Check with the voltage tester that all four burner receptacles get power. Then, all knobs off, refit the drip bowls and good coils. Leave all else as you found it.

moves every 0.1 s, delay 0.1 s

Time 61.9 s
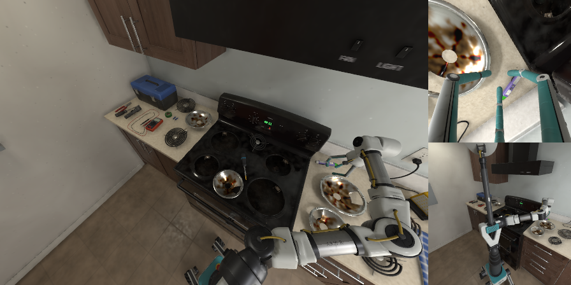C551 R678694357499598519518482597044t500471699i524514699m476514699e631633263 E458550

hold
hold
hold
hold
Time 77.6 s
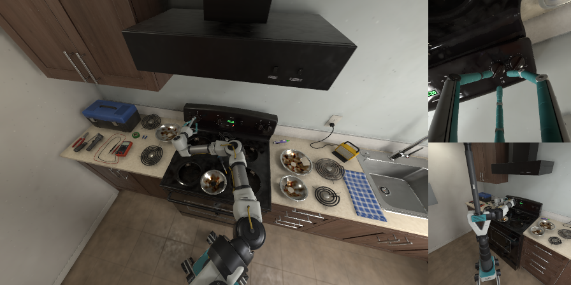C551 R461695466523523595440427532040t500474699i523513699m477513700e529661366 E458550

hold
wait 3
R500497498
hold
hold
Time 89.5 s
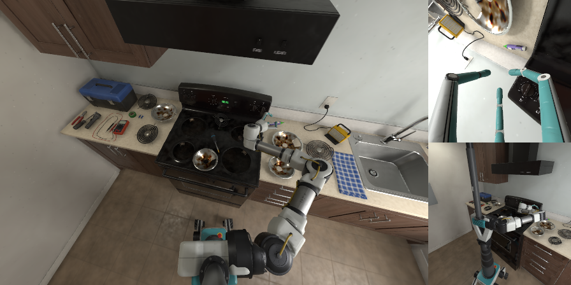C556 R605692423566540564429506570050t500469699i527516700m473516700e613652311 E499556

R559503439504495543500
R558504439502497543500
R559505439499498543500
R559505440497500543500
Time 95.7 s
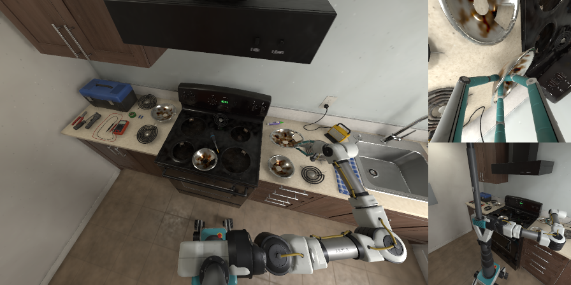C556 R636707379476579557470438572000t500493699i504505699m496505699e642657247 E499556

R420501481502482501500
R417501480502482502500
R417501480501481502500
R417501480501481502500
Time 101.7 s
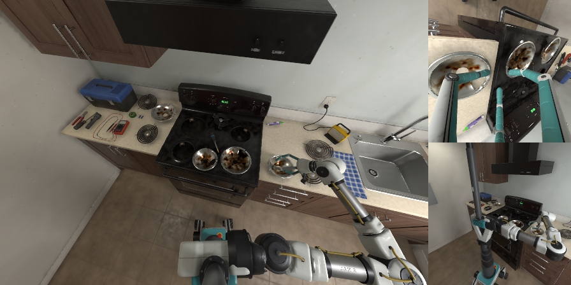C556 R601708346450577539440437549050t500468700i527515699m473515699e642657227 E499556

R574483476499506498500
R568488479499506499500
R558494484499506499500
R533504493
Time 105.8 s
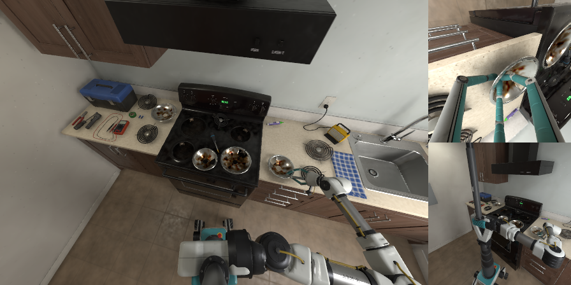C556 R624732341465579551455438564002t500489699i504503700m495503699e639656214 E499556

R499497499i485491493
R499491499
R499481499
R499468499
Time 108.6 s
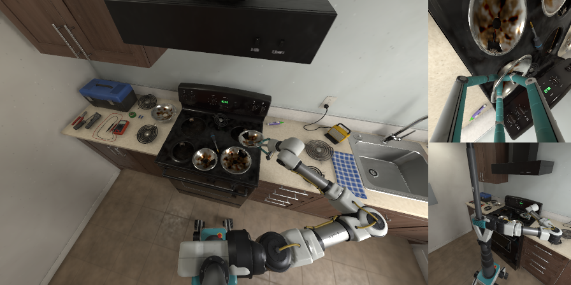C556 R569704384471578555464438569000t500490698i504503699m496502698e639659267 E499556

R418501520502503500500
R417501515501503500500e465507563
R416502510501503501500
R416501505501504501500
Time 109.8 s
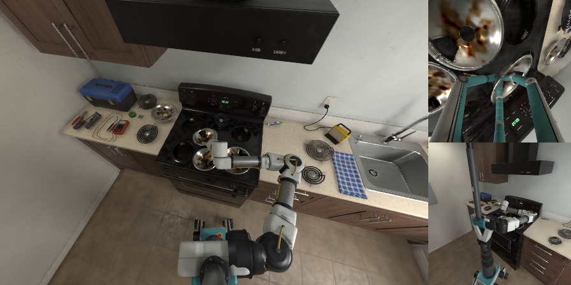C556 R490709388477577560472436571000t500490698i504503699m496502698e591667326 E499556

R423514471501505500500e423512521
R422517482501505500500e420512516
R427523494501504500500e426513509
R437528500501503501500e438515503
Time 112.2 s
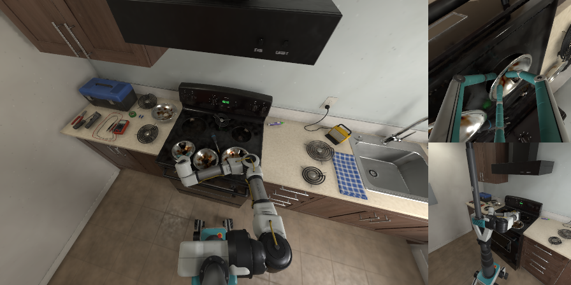C556 R446736376483575564480434572028t500485698i520512699m481511699e550682333 E499556

R504482485t500488502i500499500
R502477492t500499500
R502465491t500506499e500481504
R501457488t500507499e499476505
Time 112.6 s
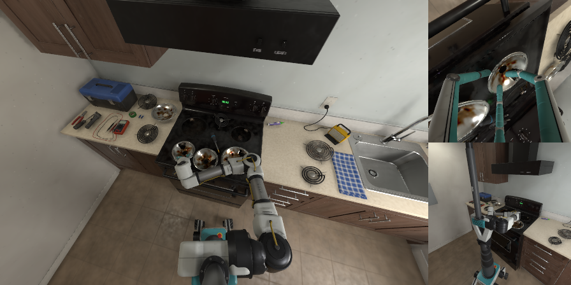C556 R447731372482575563479434573038t500469700i520511699m481511699e550680335 E499556

R501458488t500505500
R501467490
R501480494
hold
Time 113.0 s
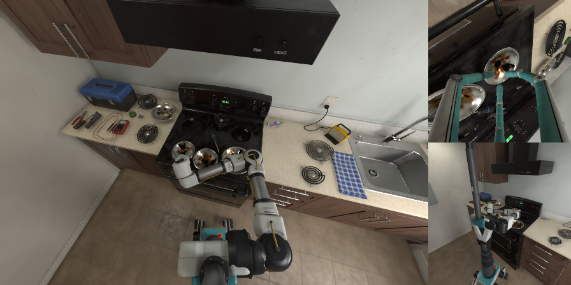C556 R447717369482576563479434573033t500477700i520511699m481511699e550673336 E499556

R499497499
hold
hold
R503495493499507500500t500497500i502502500m497501500
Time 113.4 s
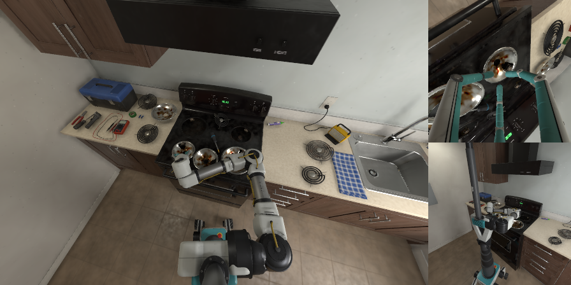C556 R448715368482576563479435573033t500477700i520511699m481511699e549671336 E499556

R508491487497514500500t500491500i507505500m492504500e488493501
R515484477495526500500e478477502
R521479470494535500500e472457502
R527474463495544499500e467441500
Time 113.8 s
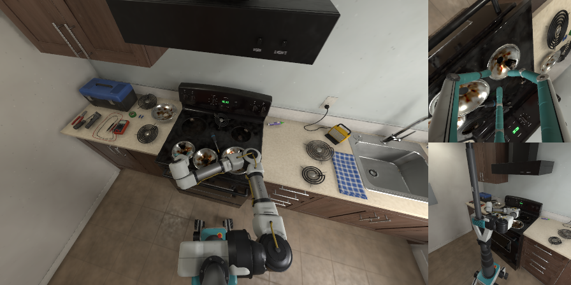C556 R451712365491578562490437577048t500469700i526515699m474515699e546669337 E499556

R531473460497548499500e465429495
R531479465500546498500
R529488474502539497500e478440489
R522501488501525498500e491456491
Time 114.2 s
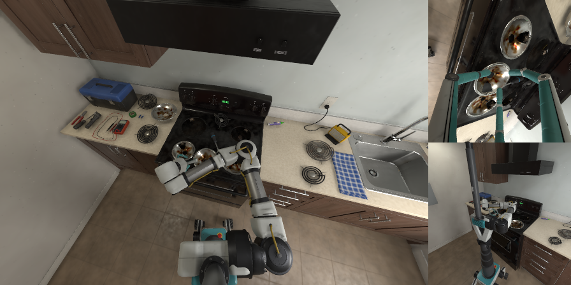C556 R463704352522580556531440574050t500468700i527516699m473515699e535648336 E499556

R515509501500513499500e499467493
R509512506e505479496
R505509506e503486497
Re501492498
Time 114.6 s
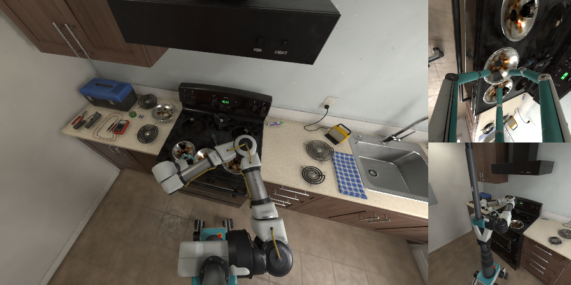C556 R471706350536579550545438564050t500468700i527516699m473515699e533634333 E499556

R499501500
hold
hold
hold
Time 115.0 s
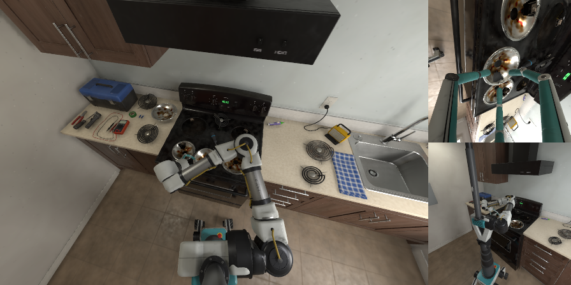C556 R471707351536579550545438564050t500468700i527516699m473515699e533632333 E499556

R499509498e496496498
R499521498e493491496
R499537498e487489494
R500547500501500500500e486500497
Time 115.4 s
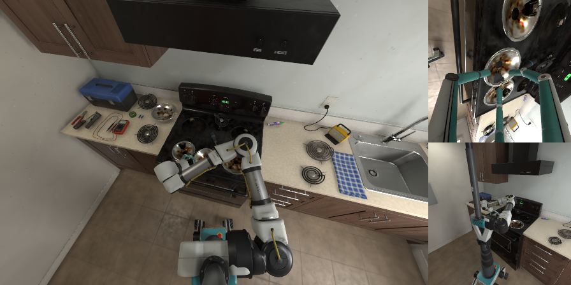C556 R471709351536579550546439565050t500468700i527516699m473515699e532631332 E499556

R503548505e493511502
R507542510t500503500i498499500m502499500e500517505
R508531512t500505500i496498500m504498500
R508521510t500505500i496498500
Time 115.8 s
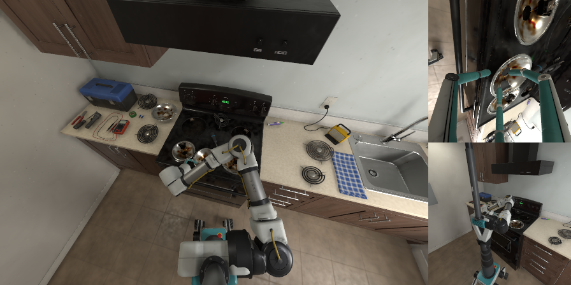C556 R472724352536578551545438564050t500469700i527516699m473515699e529633332 E499556

R504511506t500504500i496498500m504498500
R502505502t500503499i497498499
Rt500508498i491495498m509495498
Rt500503500i497498500m503499500
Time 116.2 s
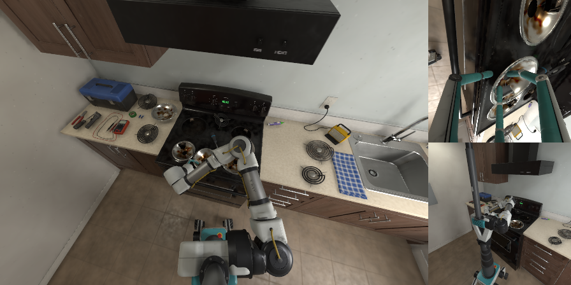C556 R474732355536578550545438564037t500476699i521513699m478512699e530636333 E499556

Rt500502501i498499501m503499501
Rt500502501i499499501m502499501
Rt500504500i497498500
Rt500505500i497498500m504497500
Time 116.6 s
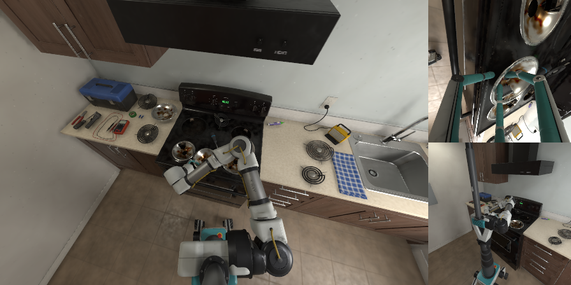C556 R475732355536578550545438564027t500481699i517510699m483510699e530636333 E499556

Rt500504500i497498500
Rt500504500i497498500m504498500
Rt500505500i497498500m504498500
Rt500504500i497498500m504498500
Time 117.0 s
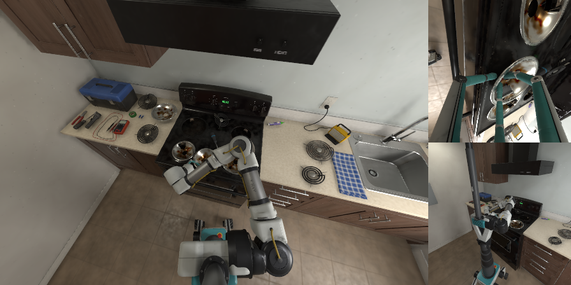C556 R475732355536579550545438564016t500486699i513508699m488507699e530636333 E499556

Rt500504500i497498500m504498500
Rt500505500i497498500m504497500
Rt500499500i497498500m504497500
Rt500499500i496498501m504496500
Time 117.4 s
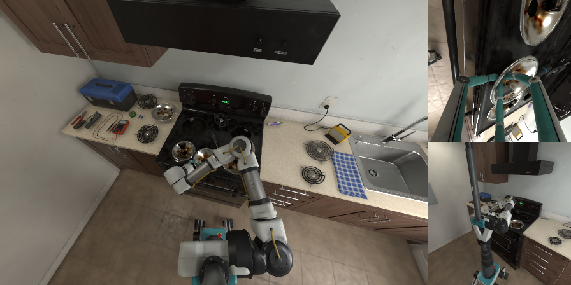C556 R475732355536579550545438564007t500491700i510506699m492506700e530636333 E499556

R499499499i496497500m505496499
Ri496497500
Rt500504498i497498498
Rt500509497i491495496m509494496
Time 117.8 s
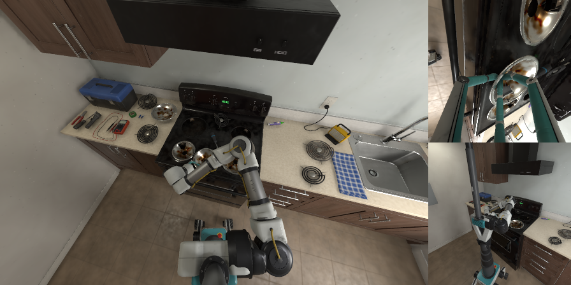C556 R475732355536578550545438564004t500489700i506504700m495504700e530636333 E499556

Rt500513495i486492493m515491493
R499498499t500513495i485491493m516490492
R499491499
R499481499
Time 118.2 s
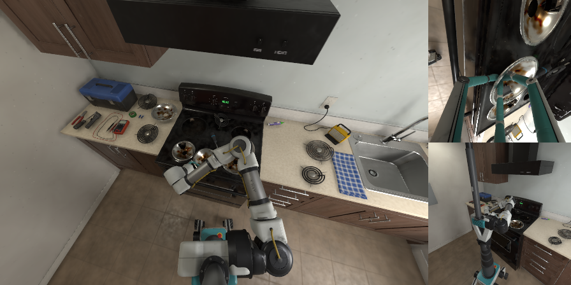C556 R475732355536579550545438564000t500491699i505503699m496503699e530636333 E499556

R499468499
R499458499
R499452499
R499451499e509474493
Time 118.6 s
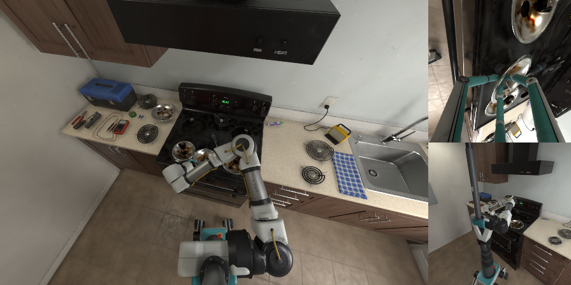C556 R474725355536579550546438564000t500492699i505503699m496504699e532631332 E499556

R499459499e506475492
R499469498e502476491
R499482499e500483493
Re500490496
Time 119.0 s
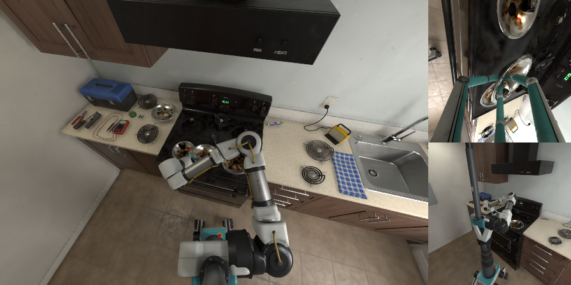C556 R475709355536579550546438564000t500492699i505503699m496504699e535622330 E499556

R499497499
hold
hold
R508500505500497500500
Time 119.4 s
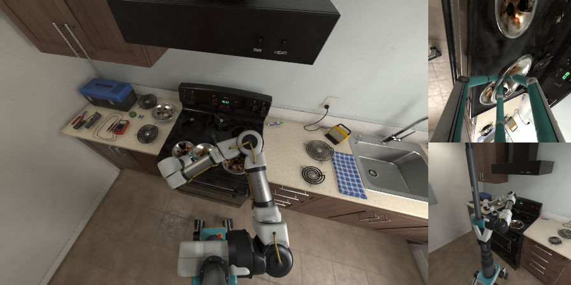C556 R475707355536579550546438564000t500492699i505503699m496504699e535620328 E499556

R519501513501493500500
R536503526501488500500
R547505535501483499500
R555506546501480499500e579504499
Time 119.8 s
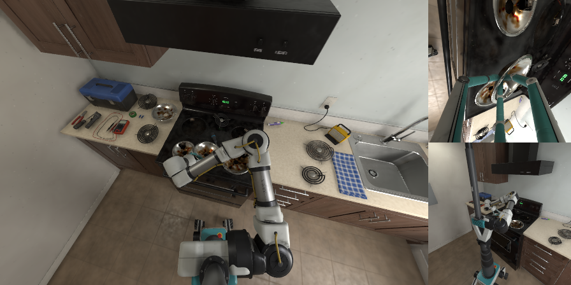C556 R480708360532578553541438567000t500492699i505503699m496504699e543620329 E499556

R556507553501479499500e583507494
R556506557501479500500e585510488
R556506556501479500500e582514483
R560505552502479500500e584517476
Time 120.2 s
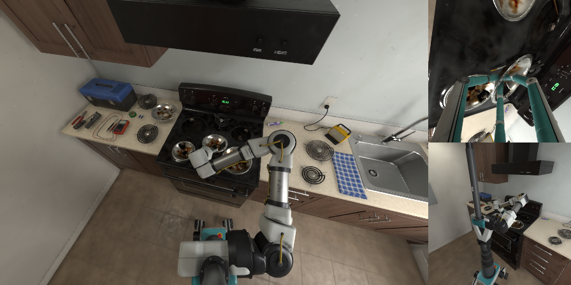C556 R496710375521578559526437573000t500492699i505503699m496504699e570622328 E499556

R565505546502478499500e583519469
R571505538502478500500
R574506532502477500500e586535453
R577507528502476500500e580538447
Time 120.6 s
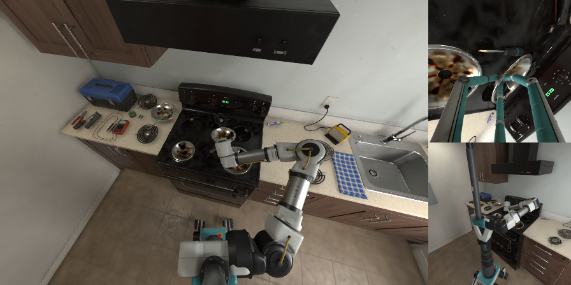C556 R519712395503577563504437577000t500492699i505503699m497504699e597628318 E499556

R577507528502476500500e569541446
R575507533502476500500
R570507538502477500500e534524465
R561512539502479500500e519519480
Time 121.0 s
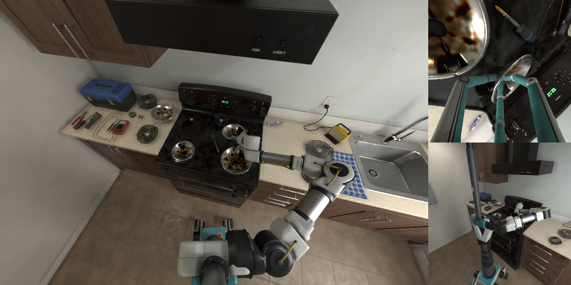C556 R544716405485577562483436575000t500492699i505503699m496504699e621640300 E499556

R549518534502483500500e508516493
R530524521502489500500e502512500
R513523510
R502518501
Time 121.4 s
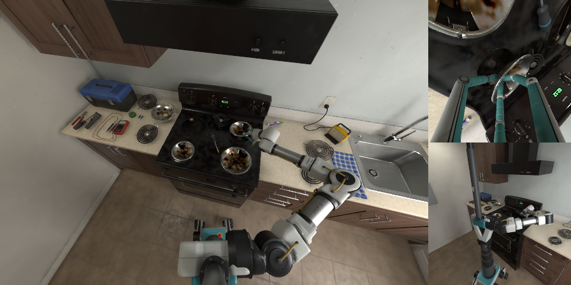C556 R560721416472576559469435569000t500492699i505503699m496504699e625645296 E499556

R499511498
R499505498
R499502498
hold
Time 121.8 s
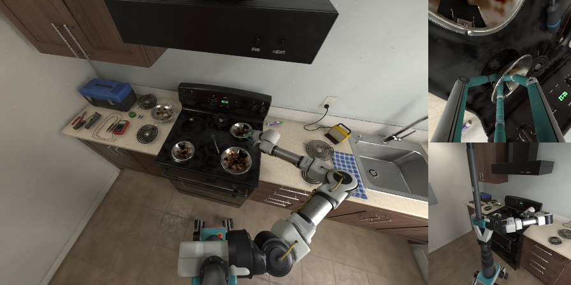C556 R562727417471575559466434567000t500492699i505503699m497504699e625647296 E499556

hold
R498506499
R499514498
R499522498
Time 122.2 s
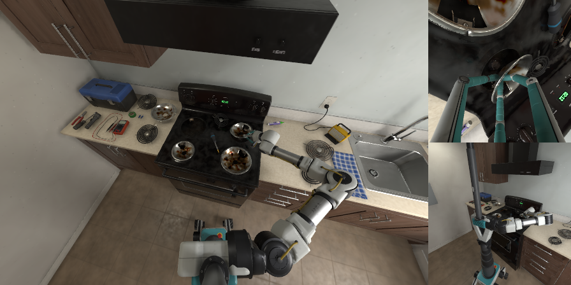C556 R562728417471575559467434567000t500492699i505503699m497504699e625647296 E499556

R499524497500500500500
R499519497
R499512497499500500500t500511496
R499503498t500505498i492495496m508494495
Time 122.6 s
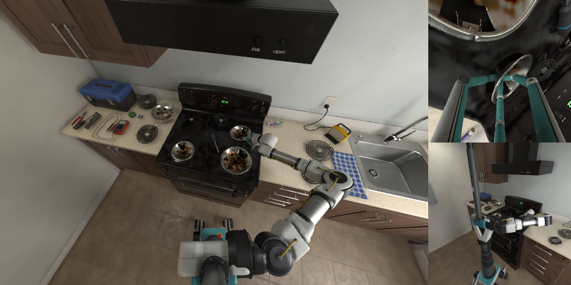C556 R562736417471575559466434568000t500492699i505503699m497504699e625651297 E499556

R499498497500500500500t500494500i505502499m494502499
R500495496t500487501i514507500m485507500
R501494495t500486501i514507501m485507501
R502493493t500486501
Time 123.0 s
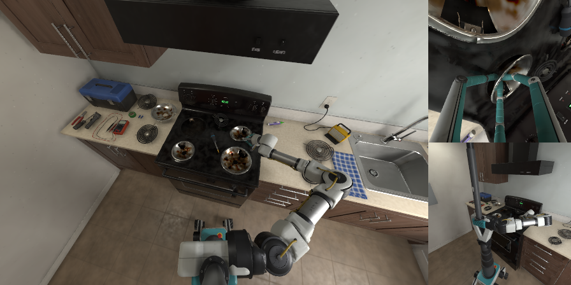C556 R562736417471575559467434568011t500488698i510506698m490506699e625652297 E499556

R504492489t500487502
R506489485t500487502
R507486482t500486502
R506482485t500489502
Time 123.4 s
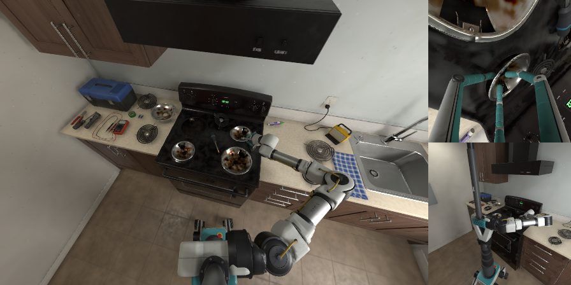C556 R563734414471575559467434567031t500479699i519511699m481511700e627651294 E499556

R502477492t500499500e504488491
R503465491t500506499
R503456489t500507499
R503458489t500505500
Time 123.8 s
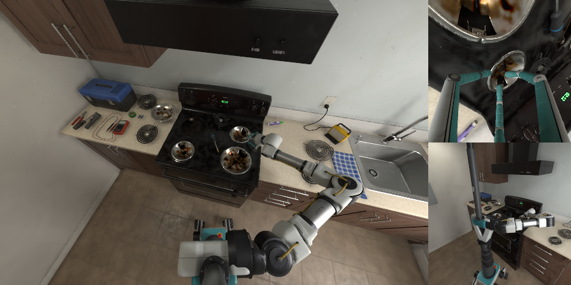C556 R565727411471575559467434568035t500473700i519511699m480511700e629648291 E499556

R502466491t500502500
R501479495
hold
hold
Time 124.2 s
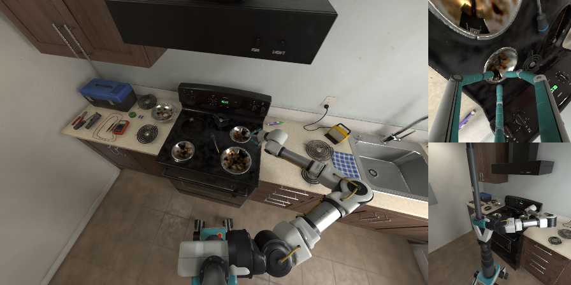C556 R566715409471575559467434568032t500477700i519511699m480511700e631645287 E499556

R499499499
hold
hold
B502504501
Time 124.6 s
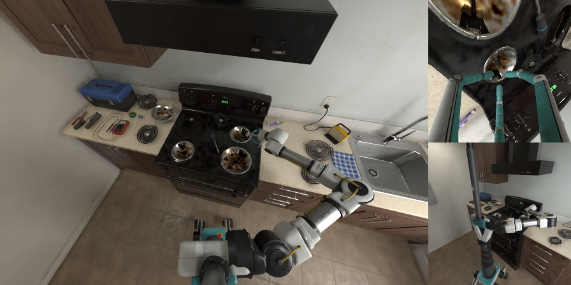C556 R566715409471576559467435568032t500477700i519511699m480511700e631645286 E499556

B506511504
B511519507
B515527509
B518535512
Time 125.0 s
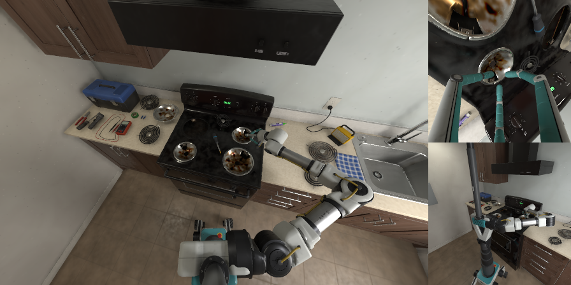C556 R564715409471575559467434568032t500477700i519511699m480511700e629645286 E499556

B522542514
B526548517
B529553519
B531557520
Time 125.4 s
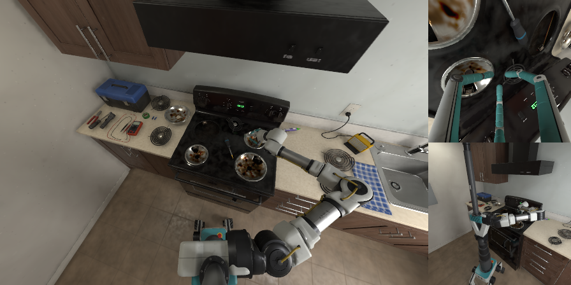C556 R564715409471576559467434568032t500477700i519511699m480511700e628644288 E499556

B532561521
B534564522
B534565523
B535566524
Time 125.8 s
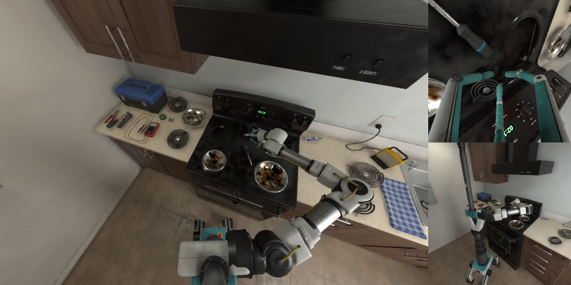C556 R564715409471576559467435568032t500477700i519511699m480511700e633645284 E499556

B535566524
B534564523
B532561521
B531558520
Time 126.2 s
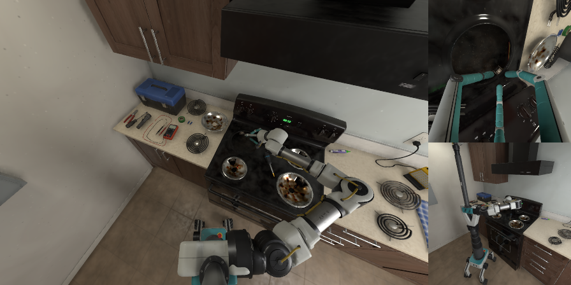C556 R566715408471576558466435568032t500477700i519511699m480511700e634645284 E499556

B529553519
B526548517
B522541515
B518535512
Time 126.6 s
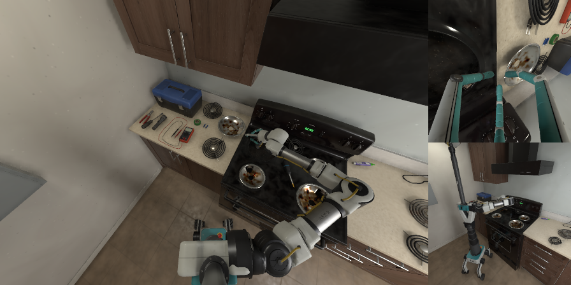C556 R567715408471576559467435568032t500477700i519511699m480511700e635645284 E499556

B514527510
B511520507
B507511504
hold
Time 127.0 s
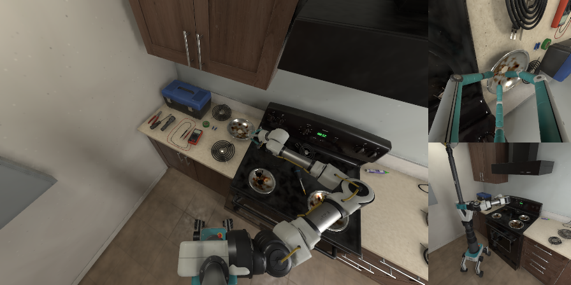C556 R568715409471576559466435568032t500477700i519511699m480511700e634645286 E499556

hold
hold
hold
hold
